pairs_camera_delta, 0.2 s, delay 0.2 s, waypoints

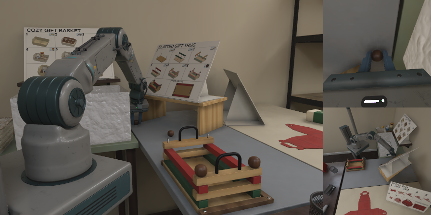R -134 75 1319, -9 84 53, -95 8 -29, 27. Base. Camera 350, -2 -98 -20

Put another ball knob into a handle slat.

position x=+19 y=-24 z=-46 grip=-27 | base forward=+0 left=+0 turn_left=+0.0
